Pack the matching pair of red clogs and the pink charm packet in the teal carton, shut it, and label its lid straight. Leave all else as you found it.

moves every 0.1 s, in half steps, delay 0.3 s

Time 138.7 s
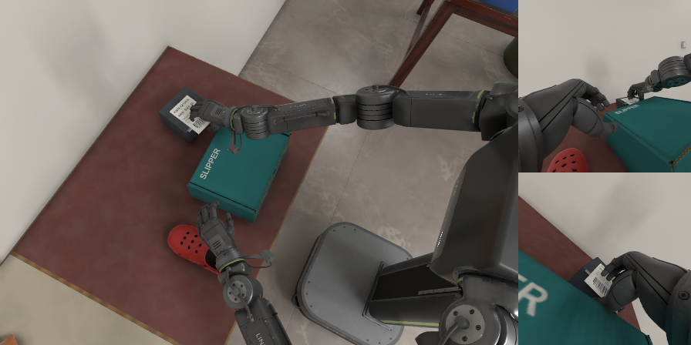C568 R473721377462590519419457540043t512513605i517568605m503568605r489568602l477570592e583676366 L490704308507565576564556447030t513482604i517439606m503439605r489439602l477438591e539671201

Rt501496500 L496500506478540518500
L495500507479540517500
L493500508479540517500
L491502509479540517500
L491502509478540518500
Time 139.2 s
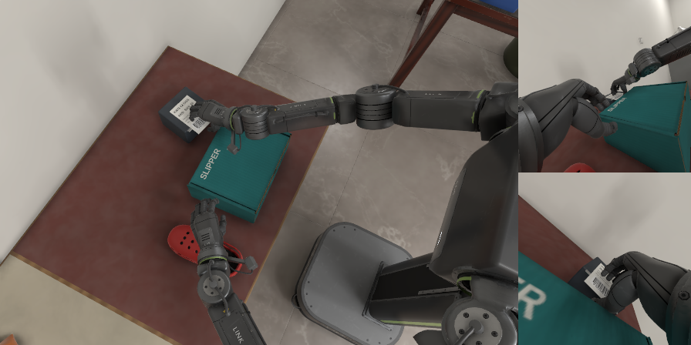C568 R473721377462591519419458540044t512512604i517568605m503568605r489568602l477570592e583676366 L489705308517576563540553425030t513482604i517439606m503439605r489439602l477438591e530663206

L490504512478540518500
L490504512478540518500
L490506512479540517500
L490506512479540517500
L490506512481536516500
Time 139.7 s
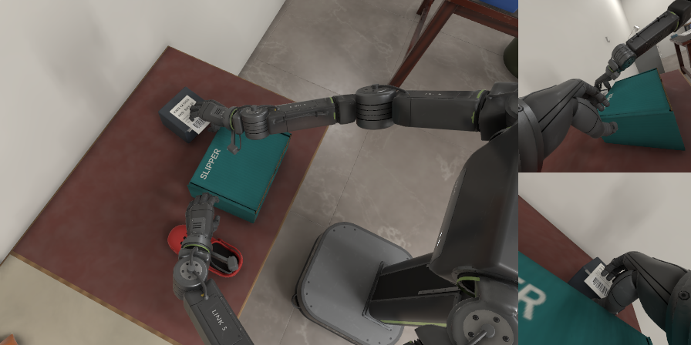C568 R473721377462591519419458540044t512511604i517568605m503568605r489568602l477570592e583676366 L487706309523587544510543410030t513482604i517439606m503439605r489439602l477438591e523658217

L492504511485528514500
L496502506491518509500
Rt501498501 L500500504496508504500
L503500501
hold
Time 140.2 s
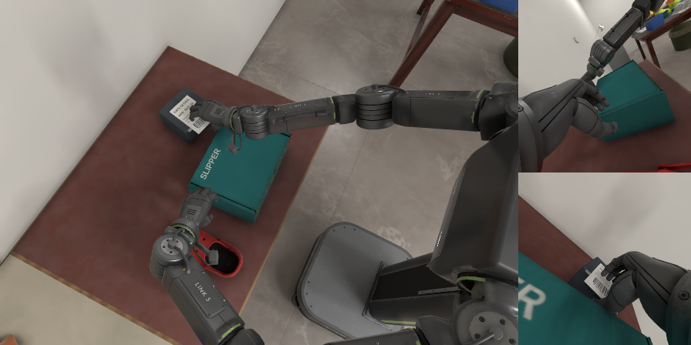C568 R473721377462591519419458540045t513511604i517568605m503568605r489568602l477570592e583676366 L484708311522594526480530407030t513482604i517439606m503439605r489439602l477438591e519656229

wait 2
Rt501500499
hold
Rt501500499 L504498503
hold
Rt500499500
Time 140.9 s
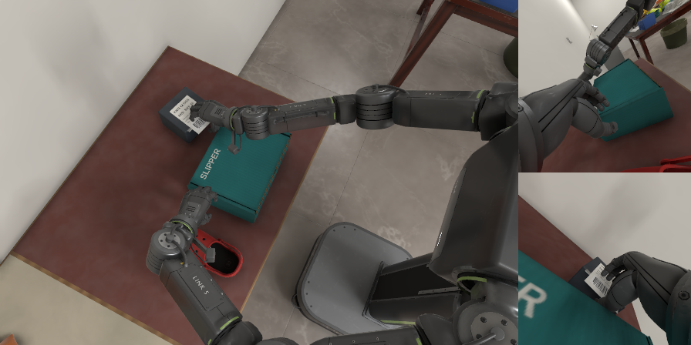C568 R473721377462591519419458540044t513511605i517568605m503568605r489568602l477570592e583676366 L484708311522594525479529407030t513482604i517439606m503439605r489439602l477438591e519656230

Rt500498500
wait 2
Rt500498500 Lt504498501i500496500
Lt523488499i501481499m500490502r500496501l500499500
Lt540470488i503463493m500473502r499482501l498492499
Lt541454474i504449479m500445490r498464497l493477494
Rt499498500 Lt520447463i504459478m501444481r497452486l491466485
